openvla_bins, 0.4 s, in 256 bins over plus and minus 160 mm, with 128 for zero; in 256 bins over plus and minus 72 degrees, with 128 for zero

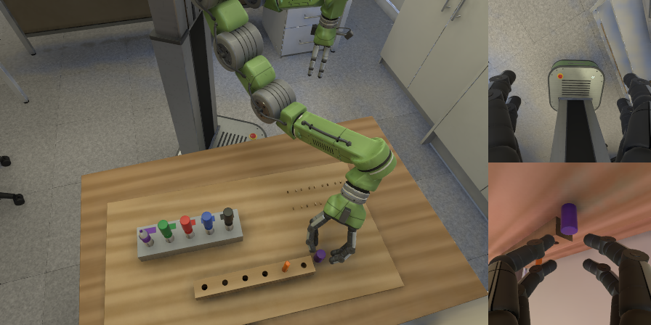R 197 214 759, -35 89 30, 87 43 -26, 35, tips 19 -25 146, 18 25 146, -18 25 147, -18 -26 146. L 276 -381 1154, -2 55 84, -26 81 -53, 126, tips 18 74 147, 18 -74 147, -18 -74 147, -18 74 147. Base. Camera 831, 2 -55 -84

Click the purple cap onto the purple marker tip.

125 140 136 128 128 127 70 128 128 128 128 128 128 128 128 128 128 128 128 128 128 128 128 128 128 255 128 128 128 128 128 128 128 128 128 128 128 128 128 128 128
